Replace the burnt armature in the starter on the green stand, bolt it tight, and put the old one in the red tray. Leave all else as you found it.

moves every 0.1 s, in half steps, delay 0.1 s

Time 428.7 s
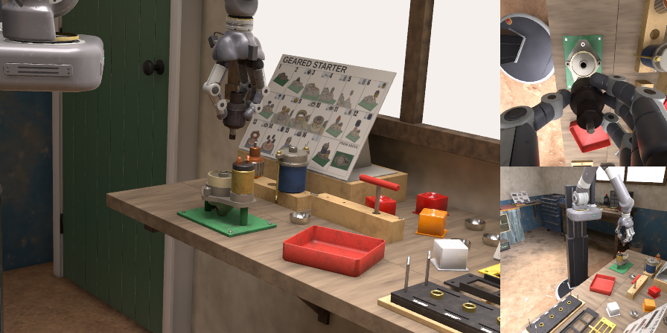C515 R501587708495600507583500556044t500470675i530517675m500538679r470521677e461440659

R580506423524530512500e543520439
R573512425525530511500e552528429
R570520426528528510500e558536415
R570530426529524509500e562550404
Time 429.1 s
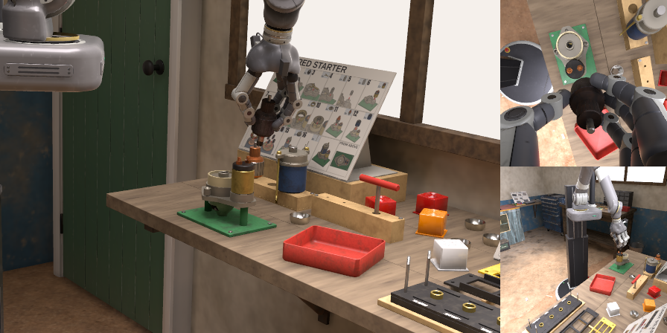C515 R518588692489596527593500536044t500470675i530517675m500538679r470521677e471444645

R569542427530524507500e563566394
R566554430530522507500e562582388
R561562434532518506500e558596387
R558570437531518503500
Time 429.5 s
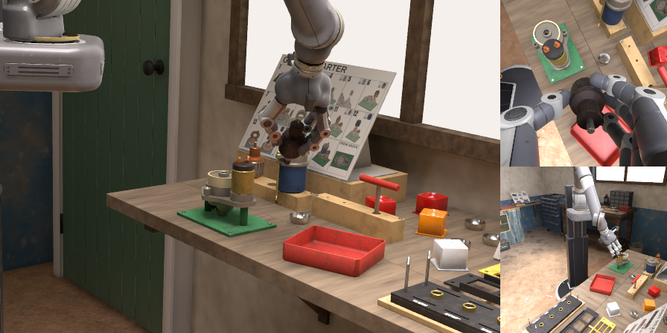C515 R534599675490585552598501518044t500470675i530517675m500538679r470521677e487464617

R557574438531518503500
R554574438531516503500
R553574443533516501500
R547568450528514500500
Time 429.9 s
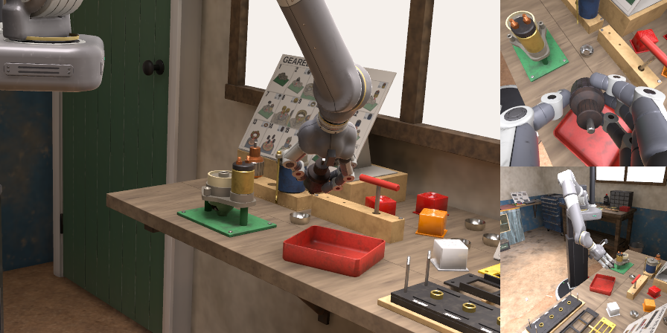C515 R547615662495570571600501507044t500470675i530517675m500538679r470521677e494491596

R536554460521512500500
R522532477514508499500
R508510491
R500498500
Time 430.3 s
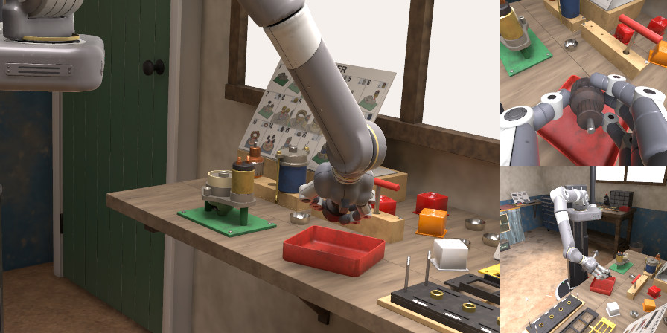C515 R554626655499559581600501500044t500470675i530517675m500538679r470521677e494506590

hold
R498498499
hold
hold
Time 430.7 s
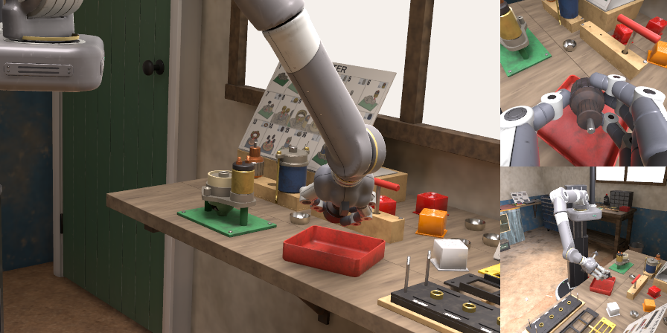C515 R554625655500559581600500500044t500470675i530517675m500538679r470521677e494506589

R501498498
hold
hold
R498502499
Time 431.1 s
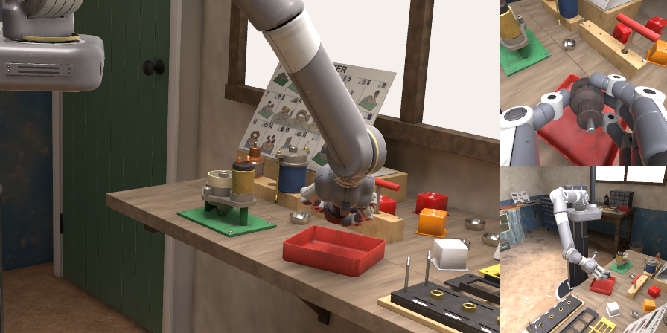C515 R554626655500559581600500500044t500470675i530517675m500538679r470521677e494506590

R497528500
R497556500
R499564502501502498500t500525491i500496499m500474492r500491497
R499552502
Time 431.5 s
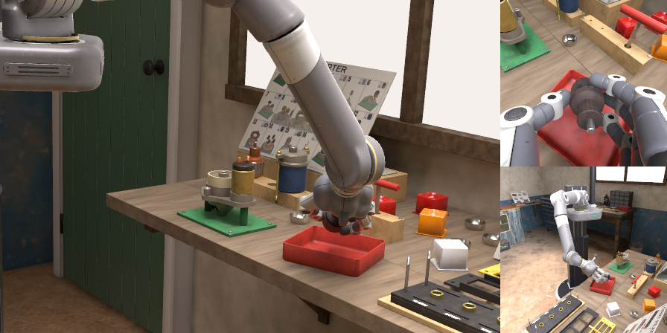C515 R554634655500559581600500500044t500470675i530517675m500538679r470521677e496516590

R497534500
R497524500t500519494i500497499m500480495r500493498
R500512500t500507499i500499500m500493499r500498500
Rt500499500i500501500m500501500r500501500
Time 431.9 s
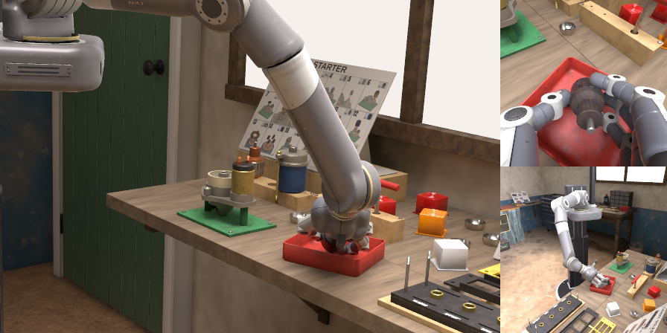C515 R554642655501558581600500499045t500470675i530517675m500538679r470521677e496521590

Rt500498500i500503500m500502500r500502499
Rt500497499i500504500m500503499r500503499
Rt500496499i500505500m500504499r500502499
Rt500487500i500520502m500510499r500517500
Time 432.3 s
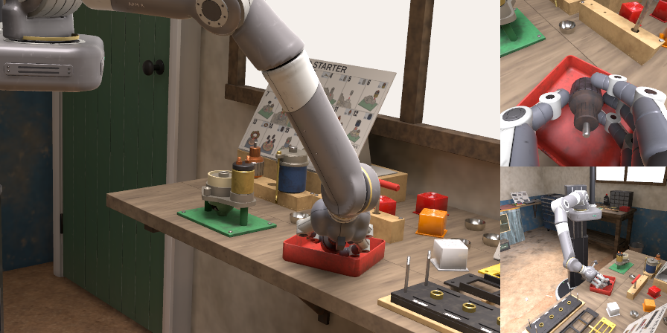C515 R554642655501558581600500499050t500467676i530519675m500540679r470525677e496521590

Rt500484500i500522502r500521500
Rt500486500m500503500r500523500
Rt500495500i500510501m500497500r500509500
Rt500501501
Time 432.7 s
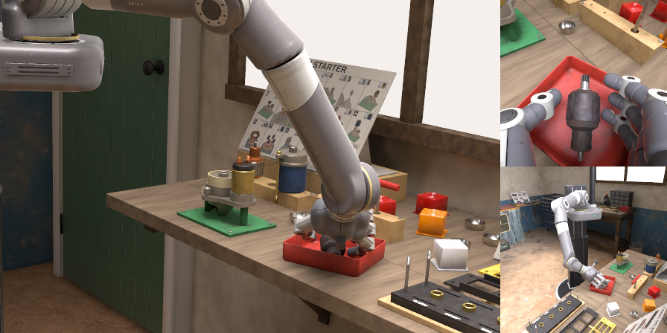C515 R553642656501559581600500499073t500452675i530540677m500548678r470545677e496521590

Rr500500501
R501502498m500498500
Rt500501500
hold
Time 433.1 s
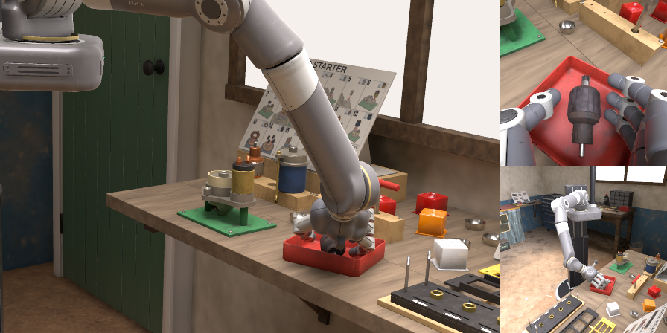C515 R554642655501559581600499499067t500454676i530543678m500544678r470545678e496521590

R500496497r500499500
R501470490
R499440486
R495416493496498502500r500499500
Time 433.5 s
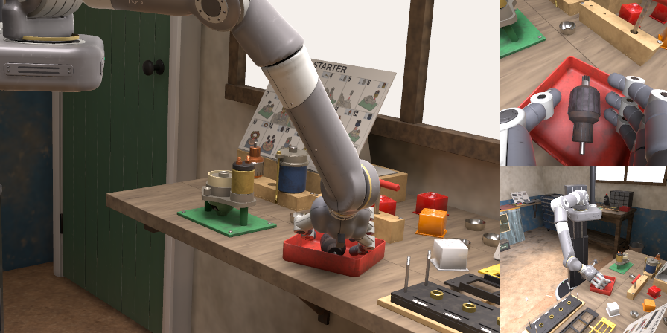C515 R554637654501559581600499499066t500454676i530543678m500544678r470545678e495515588

R492406509489496501500t500497500i500504500m500503500r500502500
R485416542480492502500
R478432573473490501500i500503500
R477442590469488500500
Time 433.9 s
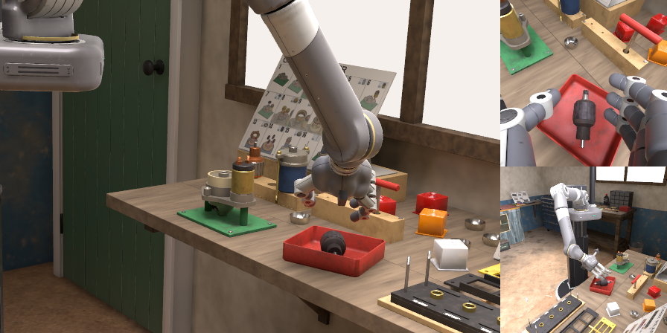C515 R552621657499565576600500501069t500453676i530545678m500545678r470545678e494497593

R474446593467488499500
R474452593469488497500
R473458595470486496500
R472464596470484496500
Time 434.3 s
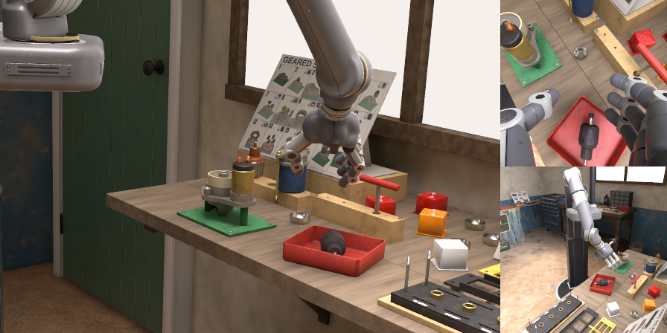C515 R546608679494583555599500511071t500452676i530546678m500546678r470546678e493470623

R472468599473486495500
R469472602475486495500
R468478601477484496500
R468484601480482496500
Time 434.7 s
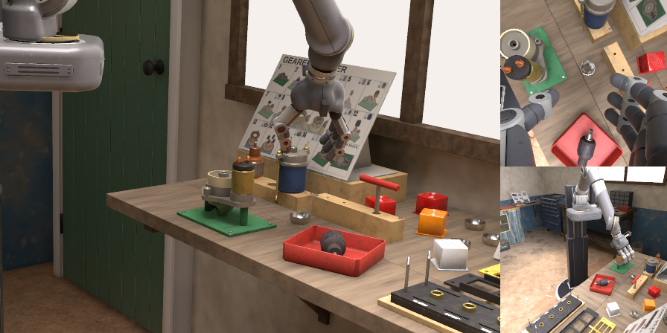C515 R539602701492593537598500522072t500452676i530546678m500546678r470546678e487461650

R468490604481482495500
R467496602484482494500
R465500601487480494500
R466502600487480494500
